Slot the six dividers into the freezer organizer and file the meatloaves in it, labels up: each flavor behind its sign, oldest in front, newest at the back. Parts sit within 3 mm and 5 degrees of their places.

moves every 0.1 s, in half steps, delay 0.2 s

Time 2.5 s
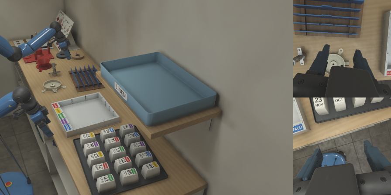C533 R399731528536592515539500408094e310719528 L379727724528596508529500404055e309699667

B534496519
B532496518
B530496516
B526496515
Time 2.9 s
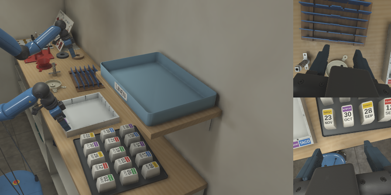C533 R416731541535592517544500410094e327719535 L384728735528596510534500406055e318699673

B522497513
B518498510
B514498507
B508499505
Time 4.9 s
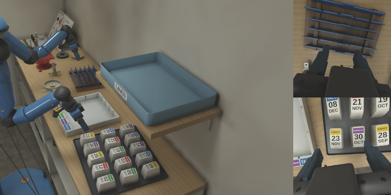C533 R432744554534592520550500413094e343730543 L389740746527596512540500408055e326711680

R498536499e500540500 L500536500e500540500
R500538500e500540500 L500538500e500540500
R500540500e500540500 L500538500e500540500
R500536500e503540499 L500536500e500540500
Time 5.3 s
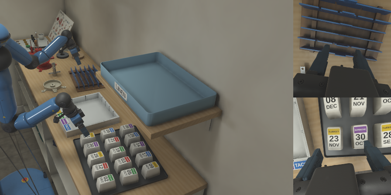C533 R432753554534592520550500413094e343739543 L389749746527596512540500408055e326720680

R500526500e509540501 L500526500e502538504
R500512500e507524500 L500512500e501522503
hold
hold
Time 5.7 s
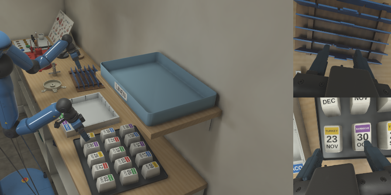C533 R433761554534592519550500413094e344748543 L389757747527596512540500408055e327728680

hold
hold
L499520497
L500540496
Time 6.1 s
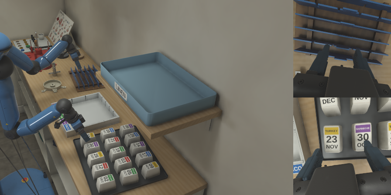C533 R433761554534592520550500413094e344748543 L389757746527595512540500408055e327729680

L501554494
L501558494
L500552496500502500500
L501536498
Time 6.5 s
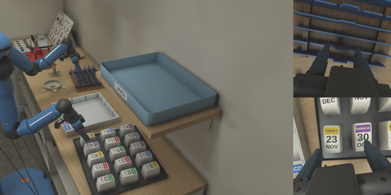C533 R433761554534592520550500413094e344748543 L389765746527596512540500408055e325731678

L500518500
hold
hold
L498498499500500500492
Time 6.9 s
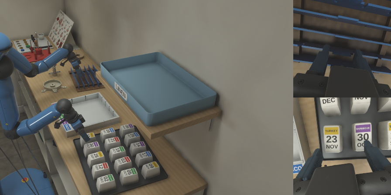C533 R433761554534592520550500413094e344748543 L389773745527596511539500408055e324732677

hold
L500500500
hold
L500500500500500500492
hold
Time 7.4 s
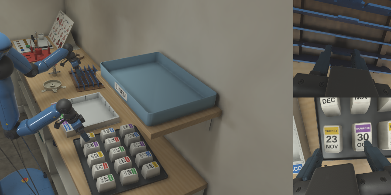C533 R432761554534592520550500413094e344748543 L389773745527596511539500408047e324732677

L500500500500500500492
hold
L500500500500500500492
hold
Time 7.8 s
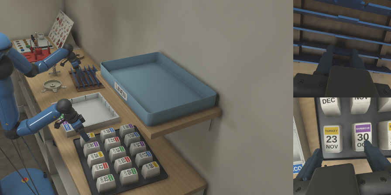C533 R432761554534592520550500413094e344748543 L389773745527596511539500408039e324732677

hold
L500470500
L501438498
L502418492
L508416479500498500500
L521444447
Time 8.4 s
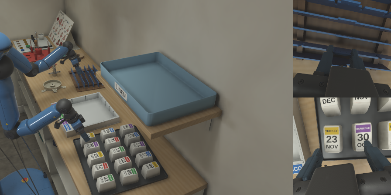C533 R433761554534592519550500413094e344748543 L389767745527596511539500408039e325731678

L535478416498498499500
L541498403498498499500
L541502403497498501500
L541504403497496501500
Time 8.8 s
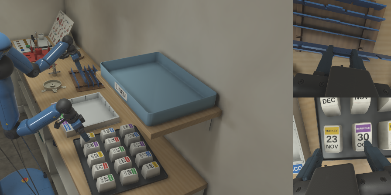C533 R432761554534592519550500413094e344748543 L394755734527595512541500409039e328732674

L541502403
L540502405498498499500
L538504404498498499500
L540502405498498499500
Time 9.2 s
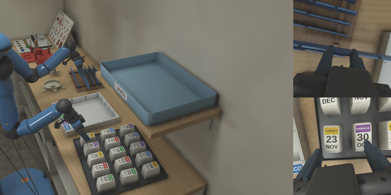C533 R433761554534592519550500413094e344748543 L403755712527596512543499410039e330736664

L540502405498496499500
L541502403
L540502405498498499500
L540502405498498499500
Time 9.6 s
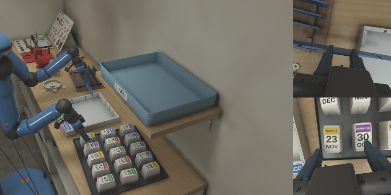C533 R433761554534592519550500413094e344748543 L411756691527596512545498411039e332737654

L540502405498498499500
L540502405498496499500
L540502405
L540502405498498499500
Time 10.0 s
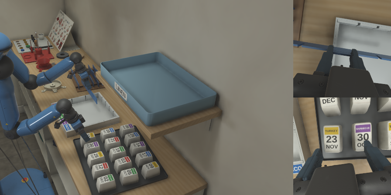C533 R433761554534592519550500413094e344748543 L420757670527596512547497412039e335737646

L539502406498498499500
L532502417498498499500
L526500434
L515500464
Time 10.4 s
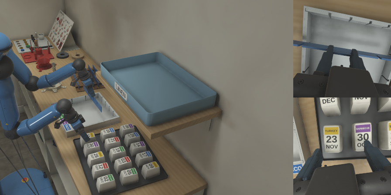C533 R433761554534592519550500413094e344748543 L429757648527596512549497413039e340734638

hold
hold
hold
hold
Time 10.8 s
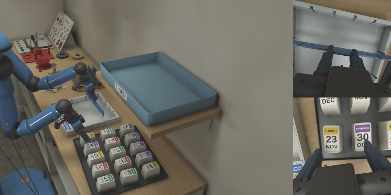C533 R433762554534592520550500413094e344748543 L433758639528595511550496413039e343733635

hold
L498514499
L497528498
L498528499500498500500
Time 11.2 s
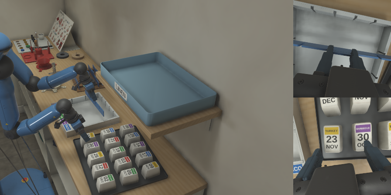C533 R433761554534592520550500413094e344748543 L433758639528595511549496413039e343733635

L500522500
L498516503
L494510506
L496508502503500502500
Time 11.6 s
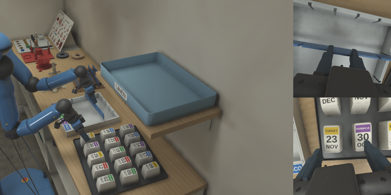C533 R433761554534592520550500413094e344748543 L433763639527596511550496414039e341734635

L500512500507500504500
L500520500507500504500
L500524500
L500516500500500500500
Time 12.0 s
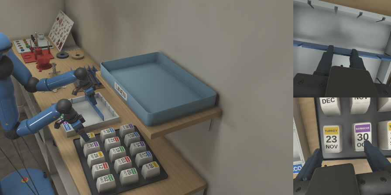C533 R433761554534592520550500413094e344748543 L432766639526596514550499413039e341734634

hold
hold
hold
hold
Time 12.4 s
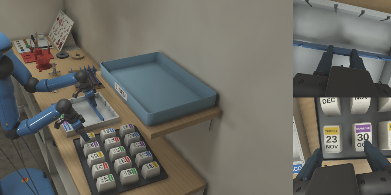C533 R433761554534592520550500413094e344748543 L432769639525596515550500413039e340734634

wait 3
L500516500
L500532500500500500516
L498524499
L498508499
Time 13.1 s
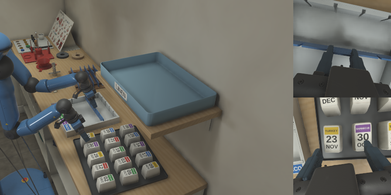C533 R432761554534592520550500413094e344748543 L432772639525596515550500413039e340735634

hold
hold
hold
L500494500
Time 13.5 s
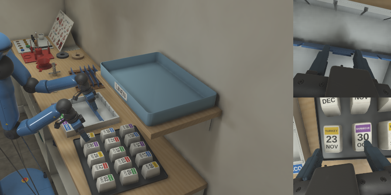C533 R433761554534592520550500413094e344748543 L432774639525596515550500413055e339735634

L499468502
L499442509
L494446544501502498500
L488466582
L481486603501502498500
